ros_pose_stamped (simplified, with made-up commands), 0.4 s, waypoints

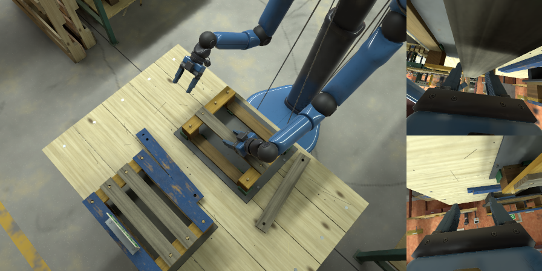R 628 -314 149, 78 8 -62, -9 100 0, 69. L 646 4 113, 1 -75 -66, 100 0 1, 53. Base. Camera 1083 278 1328, -27 -28 -92, -71 70 0
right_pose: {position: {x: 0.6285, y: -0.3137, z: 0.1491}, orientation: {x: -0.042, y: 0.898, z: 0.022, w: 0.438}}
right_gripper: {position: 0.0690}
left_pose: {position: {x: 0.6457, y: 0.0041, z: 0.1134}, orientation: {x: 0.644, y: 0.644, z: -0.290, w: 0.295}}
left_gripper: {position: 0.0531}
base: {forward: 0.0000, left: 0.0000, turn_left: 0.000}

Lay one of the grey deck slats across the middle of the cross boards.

right_pose: {position: {x: 0.6294, y: -0.3134, z: 0.1492}, orientation: {x: -0.042, y: 0.898, z: 0.022, w: 0.437}}
left_pose: {position: {x: 0.6459, y: 0.0039, z: 0.1120}, orientation: {x: 0.643, y: 0.643, z: -0.292, w: 0.295}}
left_gripper: {position: 0.0721}
base: {forward: 0.0000, left: 0.0001, turn_left: 0.000}
